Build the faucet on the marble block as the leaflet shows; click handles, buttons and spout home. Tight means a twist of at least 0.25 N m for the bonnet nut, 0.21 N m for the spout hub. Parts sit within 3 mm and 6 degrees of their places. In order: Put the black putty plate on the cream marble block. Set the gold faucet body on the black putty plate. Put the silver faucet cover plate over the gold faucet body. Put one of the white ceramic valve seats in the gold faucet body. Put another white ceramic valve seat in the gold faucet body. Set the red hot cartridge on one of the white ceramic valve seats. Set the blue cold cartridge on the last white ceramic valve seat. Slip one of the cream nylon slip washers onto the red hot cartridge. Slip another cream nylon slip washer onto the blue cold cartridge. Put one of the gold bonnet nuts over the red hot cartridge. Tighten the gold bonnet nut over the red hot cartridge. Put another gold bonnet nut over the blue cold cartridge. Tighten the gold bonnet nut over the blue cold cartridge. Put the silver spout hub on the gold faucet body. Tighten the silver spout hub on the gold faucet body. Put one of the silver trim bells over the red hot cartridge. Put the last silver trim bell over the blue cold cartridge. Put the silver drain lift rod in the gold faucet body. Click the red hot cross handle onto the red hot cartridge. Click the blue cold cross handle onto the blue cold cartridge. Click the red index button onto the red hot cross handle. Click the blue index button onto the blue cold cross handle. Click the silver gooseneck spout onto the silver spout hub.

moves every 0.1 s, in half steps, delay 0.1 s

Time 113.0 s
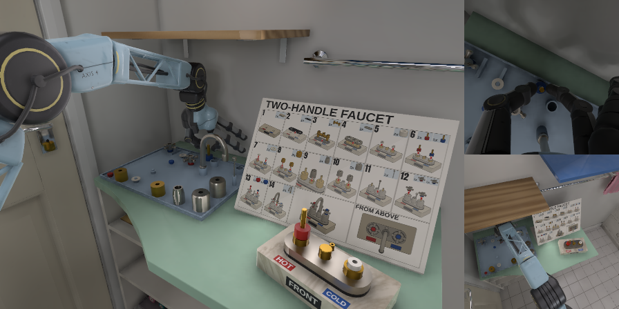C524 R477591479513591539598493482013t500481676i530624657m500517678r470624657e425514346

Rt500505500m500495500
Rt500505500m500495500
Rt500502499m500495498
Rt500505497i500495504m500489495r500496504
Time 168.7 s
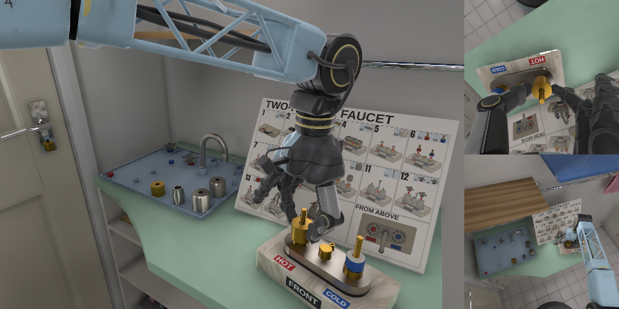C524 R530580356499600499456500590033t500471675i530607671m500527678r470601675e434494297

hold
R500500500
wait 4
R500500500498506499500t500512497m500482494
R500500500498536499500t500511497m500483495
R500500500500568500500t500510497m500485495
R500500500500584500500m500485496
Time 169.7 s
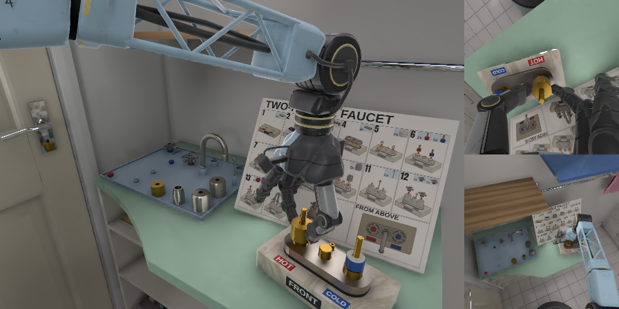C524 R530579356499600499473501596034t500470676i530607671m500527678r470601675e433494298

R500500500500586500500t500509498m500486496
R500500500500586500500
R500500500500586500500
R500500500500586500500
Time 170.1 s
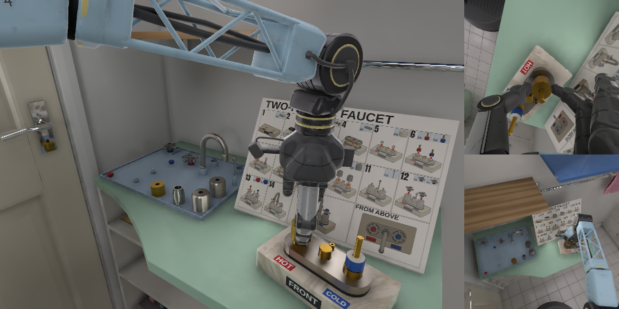C524 R530579356499600500537501593034t500470676i530607671m500527678r470601675e432494300

R500500500500584500500m500487496
R500500500500582500500
R500500500502582501500
R500500500500582500500
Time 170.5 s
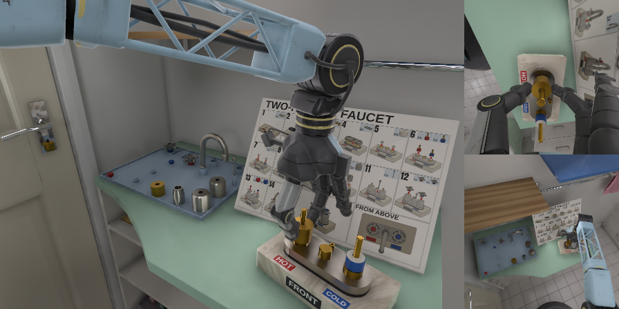C524 R530580356499600501581501559034t500470676i530607671m500527678r470601675e431494301

R500500500500582500500
R500500500500582500500t500508498
R500500500500580500500t500507498m500490497r500506497
R500500500500552500500t500503499m500496499r500502499
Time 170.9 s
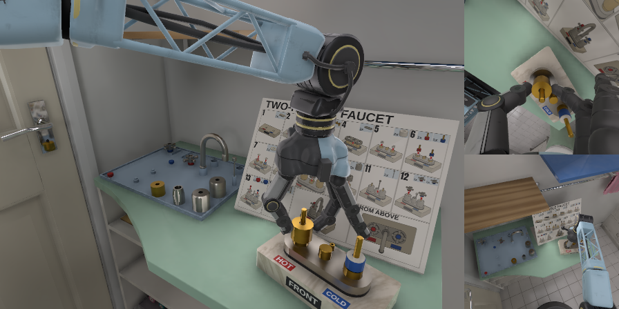C524 R530580356499600502600501500034t500470676i530607671m500527678r470601675e430494303

Rt500499500m500501500r500499500
R500500500500502500500r500497502
R500500500500496500500t500499500
R500500500500468500500t500499500m500501500
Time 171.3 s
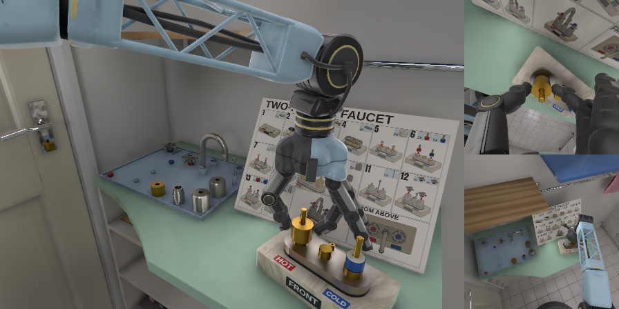C524 R530580356499600502597501477037t500469676i530607671m500529678r470602674e429494303

R500500500500436500500t500497500i500503498m500503500r500504498
R500500500500420500500t500496500m500504500
R500500500500418500500i500508495r500510494
R500500500500418500500i500509493r500512492
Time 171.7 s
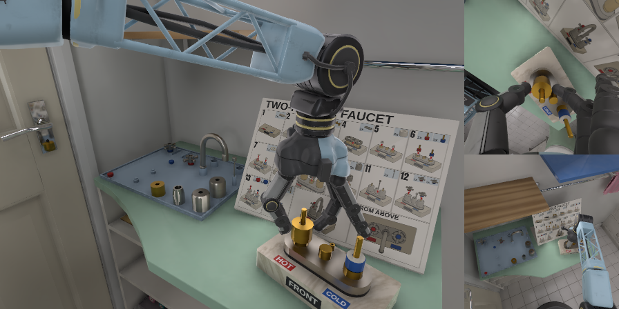C524 R530580356499600501597501524043t500466676i530609669m500532678r470603673e431494302

R500500500500416500500i500508494r500515489
R500500500500416500500r500512490
R500500500500416500500i500505496r500510492
R500500500500414500500i500505496r500505496
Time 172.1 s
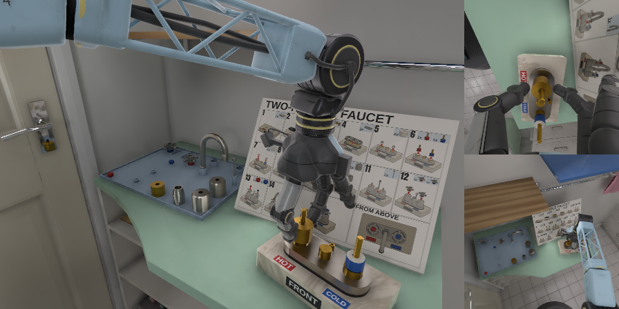C524 R530580356498600500563501577046t500464676i530617664m500533678r470618663e432494300

R500500500500414500500i500505496r500505496
R501500498500416500500i500505496r500504496
R500500500500416500500i500505496
R500500500500414500500r500503497
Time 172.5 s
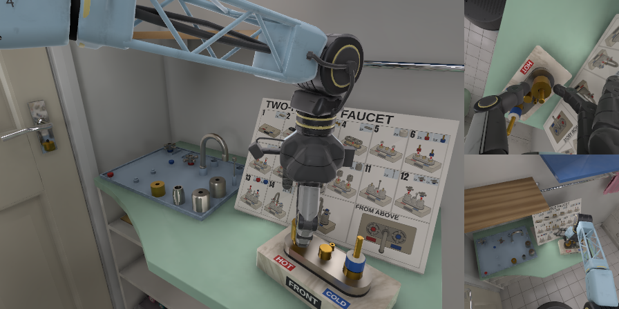C524 R530580356498600500503500600046t500464676i530622660m500533678r470622660e434494298

R500500500500414500500r500505496
R500500500500416500500i500502498
R500500500500416500500r500503497
R500500500500414500500
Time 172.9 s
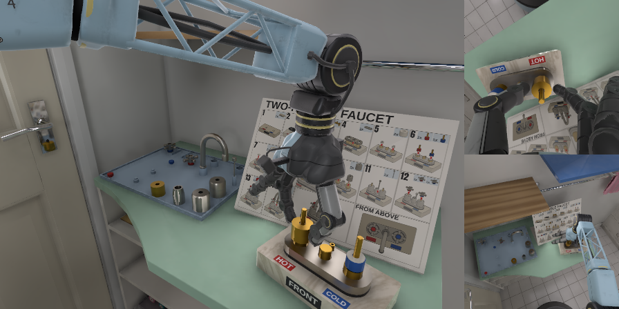C524 R530580356499600499449500586046t500464676i530623659m500533678r470624657e434494296

R500500500500414500500
R497500501500416500500
R500500500500418500500t500501500i500502498
R500500500500422500500t500504500m500496500e496498499
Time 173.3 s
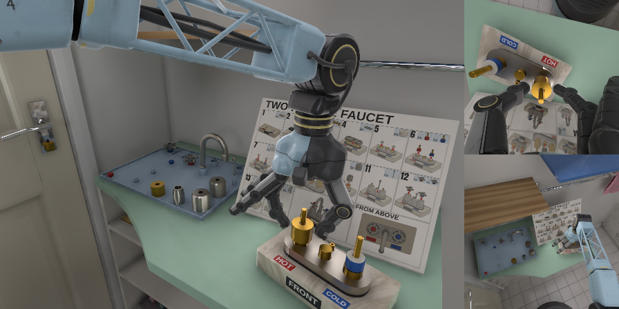C524 R530580356500600498404500529046t500464676i530623659m500533678r470625657e436494294

R500500500500426500500t500505500m500495500
R497500501501428498500t500505500m500495500
R501500498501450498500t500502500m500498500r500499501e496500499
R500498500500480500500t500504499i500501499m500495499r500496503
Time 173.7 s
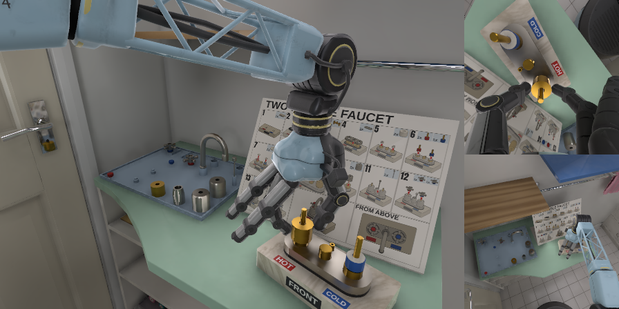C524 R530580356501600499403501475038t500468676i530622660m500529678r470625657e435493293

Rt500507498i500497503m500490497r500493506
Rt500508497i500493506m500488496r500493506
R500500500500526500500t500509498i500491507m500486496r500492506
R500500500500560500500t500509498i500492506r500492506
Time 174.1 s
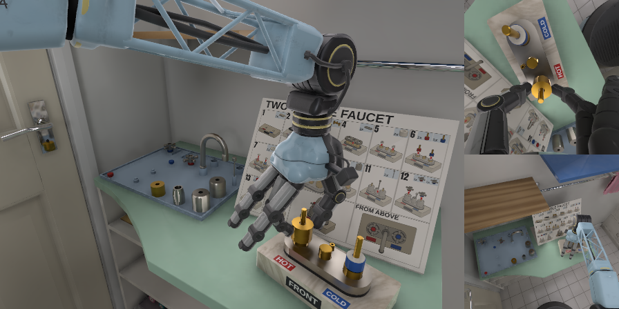C524 R530580356501600499404501473035t500470675i530617664m500528678r470618662e435494294

R500500500500578500500i500494505r500492506
R500500500500584500500i500495503r500492505
R500500500500586500500r500492505
R500500500500586500500r500492505
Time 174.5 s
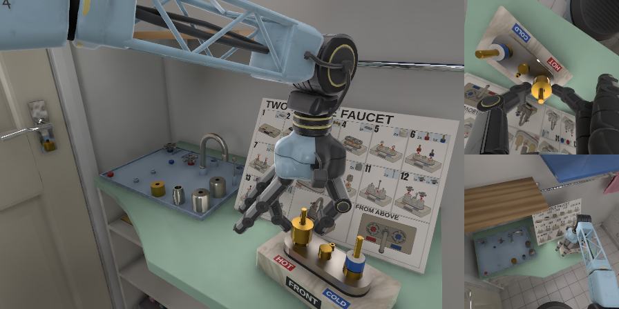C524 R530580356500600498405501531034t500470676i530607671m500528678r470608670e434494296

R500500500500584500500r500492505
R500500500500584500500
R500500500500586500500
R498500499500586500500
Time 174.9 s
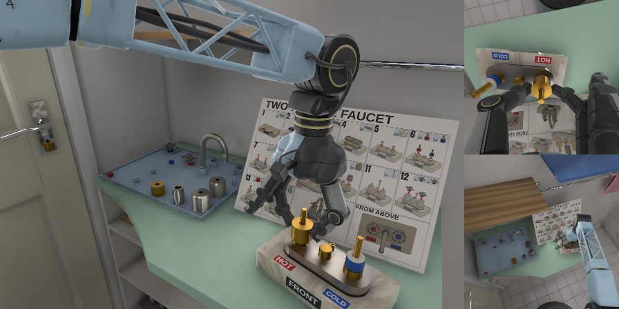C524 R530580356500600499443501582034t500470676i530602674m500527678r470600675e433494298

R498500499500586500500
R500498500500586500500
R500498500500584500500
R498500499500584500500
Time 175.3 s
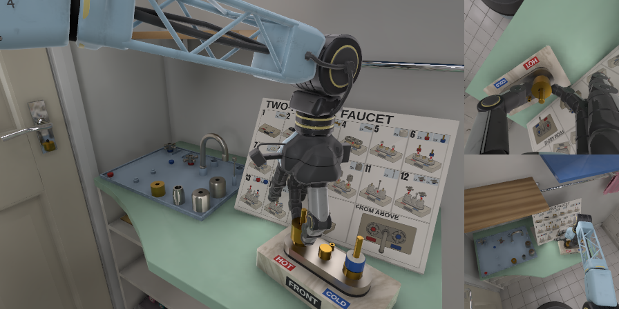C524 R530580356499600499505501600034t500470676i530602674m500527678r470599675e432494300

R498500499502586501500
R500498500502586501500
R500498500500584500500
R500500500500584500500
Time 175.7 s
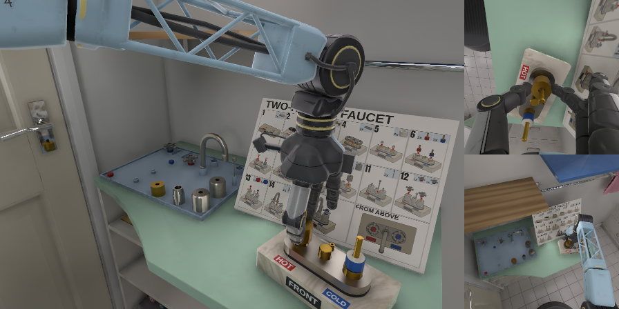C524 R530580356498600501565501576034t500470676i530602674m500527678r470599675e431494302

R497500501500586500500
R500498500500586500500
R500498500500584500500
R499500502500582500500
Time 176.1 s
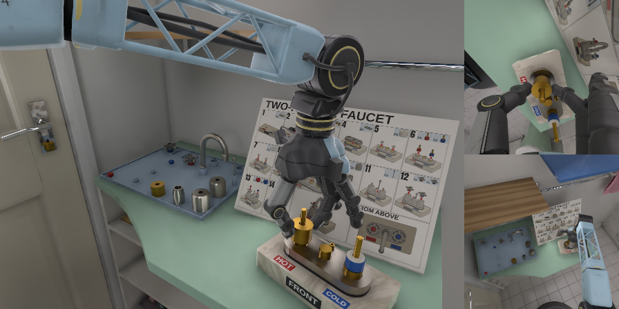C524 R530580355499600501598501522034t500470676i530602674m500527678r470599675e429494304

R499500502500576500500t500506498i500505497m500491497
R500498500500548500500t500502499i500502499m500497499
R500498500501518498500t500499500i500501500m500501500
Ri500499501
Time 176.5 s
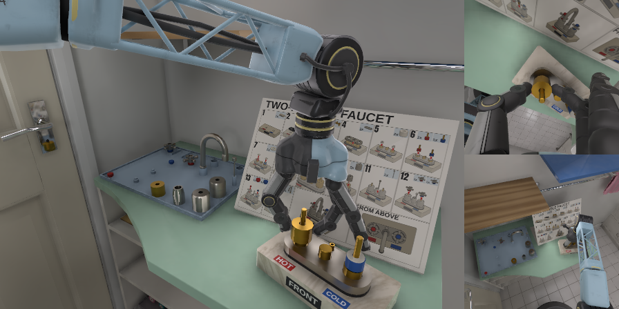C524 R530580356499600502597501477036t500470676i530603673m500528678r470599675e428494305

R500498500500498500500t500499500
R500500500t500499500m500501500
Rt500497500i500504497m500503500r500505497
Rt500495500m500504500
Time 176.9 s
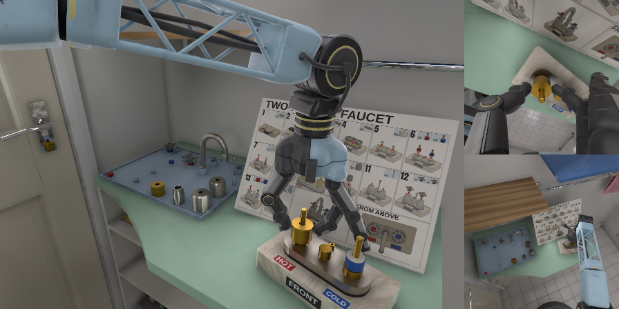C524 R530580356500600502597501477039t500468676i530600675m500530678r470599675e428494305

Rt500496500i500509494r500508496
R500500500500494500500t500498500i500515490r500513491
R500500500500466500500i500520485r500513491
R500500500500434500500r500511491
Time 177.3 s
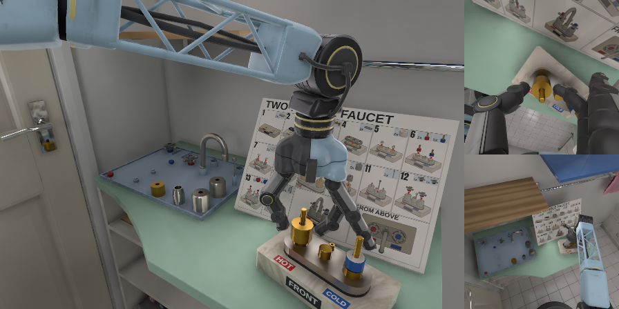C524 R530580356500600502598501479046t500464676i530604673m500533678r470610669e428494305

R500500500500420500500i500509493r500512490
R500500500500416500500i500506495
R500500500500414500500
R500500500500414500500i500505496r500507494
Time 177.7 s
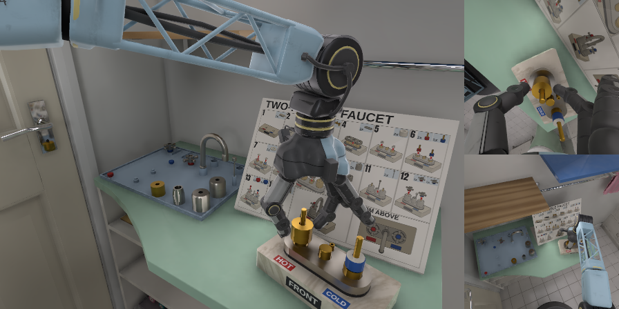C524 R530580356499600501591500542046t500464676i530615665m500533678r470618663e430494302

R500500500500416500500
R500500500500416500500i500505496
R500500500500414500500i500505496
R500500500500414500500i500505496
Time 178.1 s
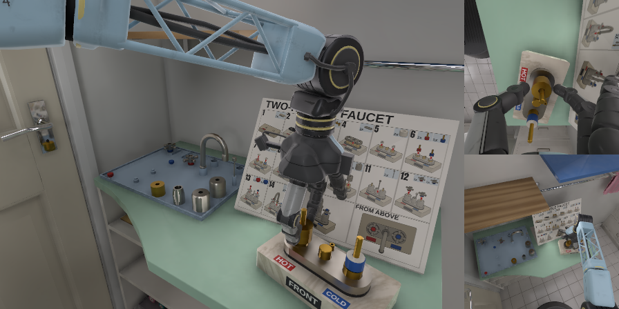C524 R530580356498600500547500588046t500464676i530619662m500533678r470624658e432494300

R500500500500416500500i500505496r500501499
R500500500500416500500
R501500498498414499500
R500500500498414499500i500502498
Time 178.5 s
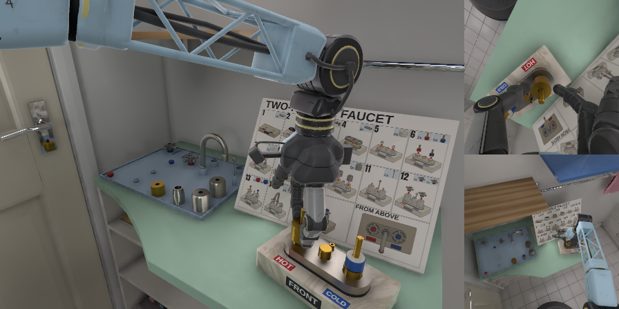C524 R530580356499600499484500599046t500464676i530623658m500533678r470623658e433494298

R499500502500416500500r500502498
R500500500500416500500
R500500500500414500500
R500500500500416500500
